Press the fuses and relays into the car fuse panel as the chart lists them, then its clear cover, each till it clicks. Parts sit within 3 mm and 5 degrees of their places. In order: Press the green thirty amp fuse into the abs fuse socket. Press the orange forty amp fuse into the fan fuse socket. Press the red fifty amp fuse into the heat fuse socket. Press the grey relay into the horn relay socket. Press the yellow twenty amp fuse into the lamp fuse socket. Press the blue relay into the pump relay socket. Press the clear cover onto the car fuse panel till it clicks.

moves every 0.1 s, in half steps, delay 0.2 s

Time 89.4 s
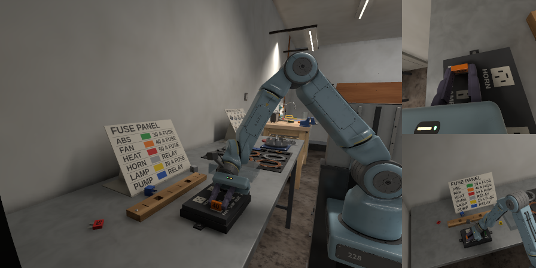C509 R508568377456554428415500552028e576473417

R500508500
R500504500
R500500500
hold
hold
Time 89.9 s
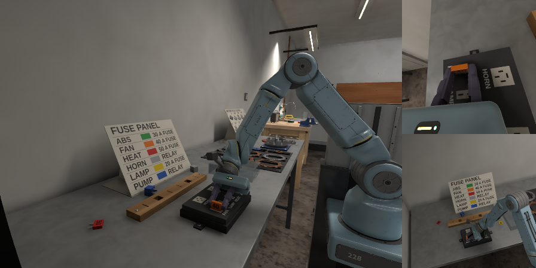C509 R508568377457555428415501552028e576473417

R500500500502500501511
hold
hold
hold
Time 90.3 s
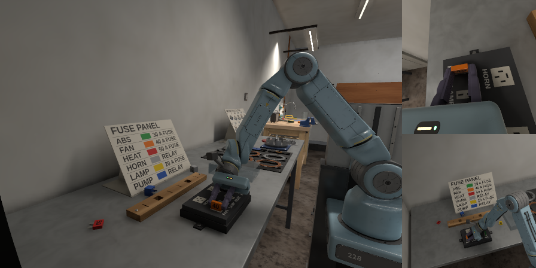C509 R508568377457555429415500552031e576473417

hold
R500498500
R499494502
R500478500
R497462501502498501500
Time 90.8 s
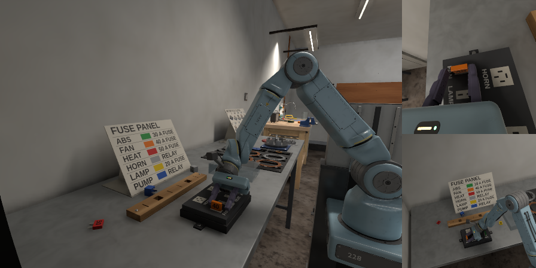C509 R508568377457556429415500552039e577472417

R489454498509488508500
R476456496519474515500
R466468494529464521500
R458478491535456528500
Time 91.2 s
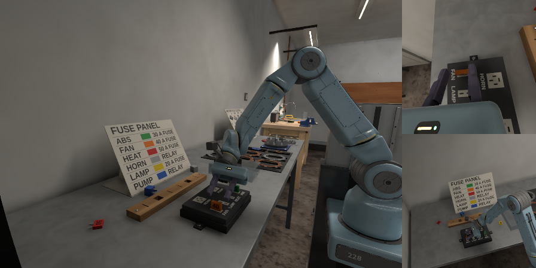C509 R506560377459557429412494546039e580469415

R453486491536454529500
R446488491538454530500
R443492489536456529500
R438496488536456529500
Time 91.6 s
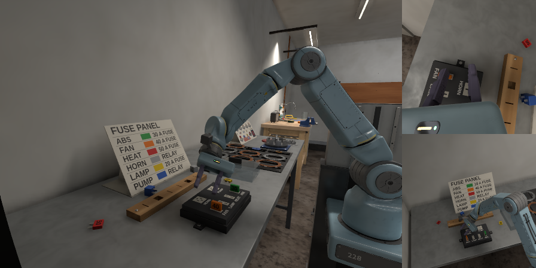C509 R497555375469568434406467510039e578470411

R436498489536456529500
R436500489535456528500
R432502486536456529500
R432506486535458528500
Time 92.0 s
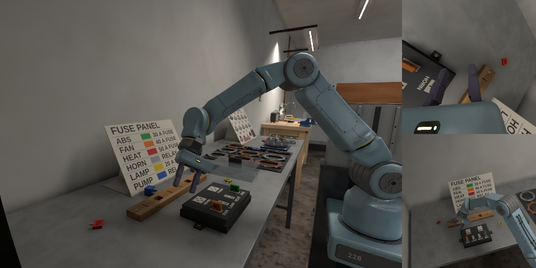C509 R483554373474579445419451468039e570476405

R431508485535456530500
R431510488535456530500
R431512488536456529500
R436516489536458529500
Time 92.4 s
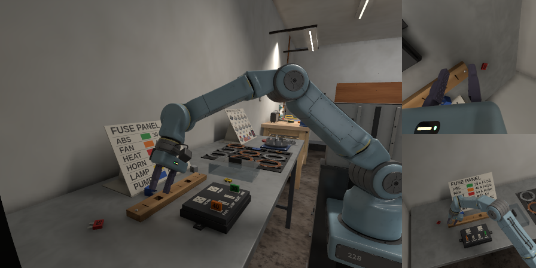C509 R466555369472587460452451427039e558487397

R438522488535456530500
R443524489535456530500
R448528492536456529500
R453530491536456529500
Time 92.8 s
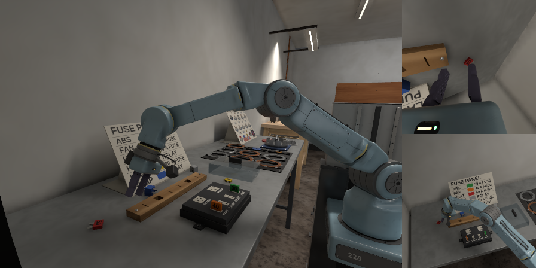C509 R454559367465590472485466407039e552496392

R459538492535458528500
R466546494530462524500
R479544498518476517500
R491536499509490508500
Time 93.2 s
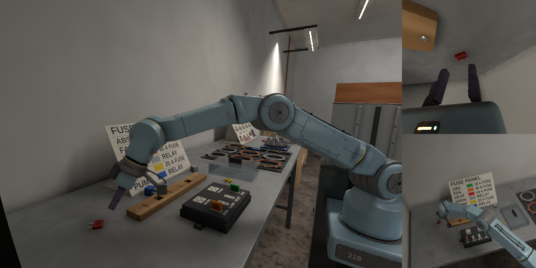C509 R444567365455588483522493403039e547505387

R498524499
R498512499
R499504502500500500500
hold
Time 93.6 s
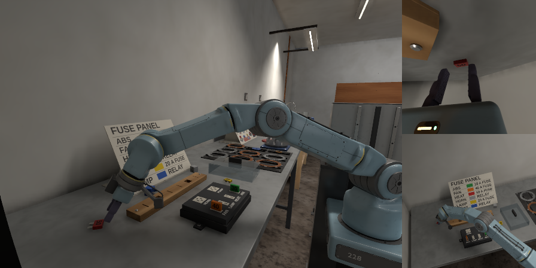C509 R442573365451586485530500405039e545510386

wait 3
R492502497498500503500
R483506496497500508500
R476512496496502509500
R472512496497502512500
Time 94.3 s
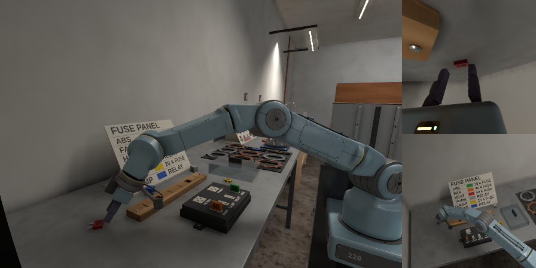C509 R441573365450585484530500405039e544510386

R478516497497502508500
R489518498498502503500
R497512498
R500508500
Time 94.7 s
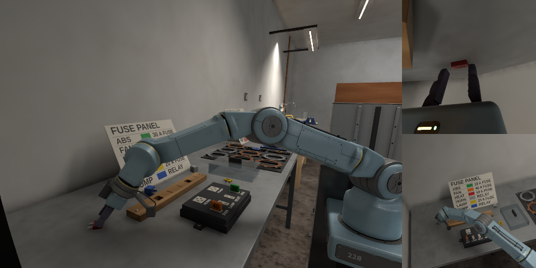C509 R436577364444581483529500404039e542516386

hold
hold
R500502500500500500461
hold
hold
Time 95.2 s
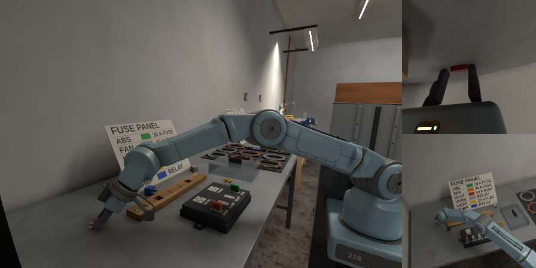C509 R435578364444581483528500404039e542516386

hold
hold
hold
R501490498
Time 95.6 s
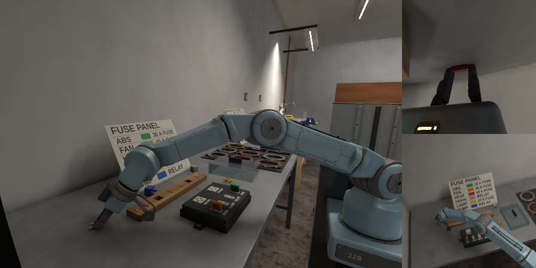C509 R435578364444581484528500404028e542516386

R504470501497502498500
R513454506490510493500
R527450510481522485500
R541454515472534477500
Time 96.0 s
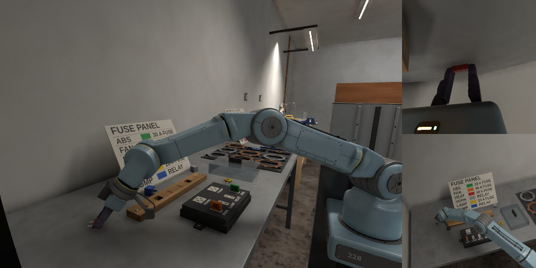C509 R436575364444581483528499404028e543514386

R552462520465542472500
R558472524462544470500e527444535
R564476526463542469500
R571478527465540470500
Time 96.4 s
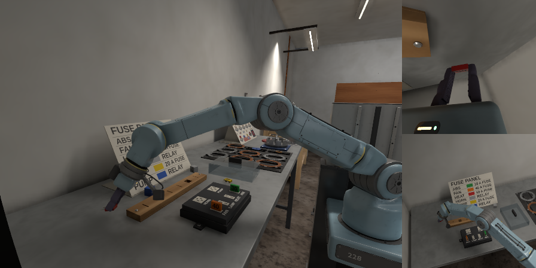C509 R446565368453586478497473404028e549500392

R577480529464542471500
R578484530464542471500
R580486531464540471500
R582488532465540472500
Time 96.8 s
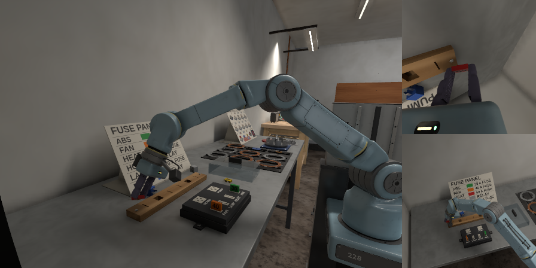C509 R459561373462587468465455418028e555490398

R583490533465540472500
R584494532465540472500
R583496533465540472500
R582496532464540471500
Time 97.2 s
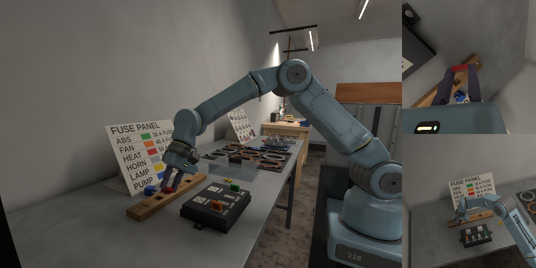C509 R477558380468584456434447447028e566479406

R580498531464540471500
R578500530464542471500
R577502529464542471500
R571504527462542470500
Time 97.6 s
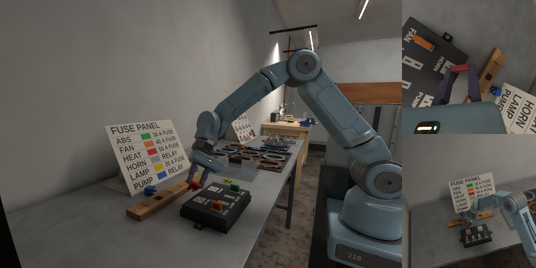C509 R495557386469577444413454484028e577471414

R563504525462542470500
R557506523464542471500e531488525
R552508520465542472500
R539512516472532477500
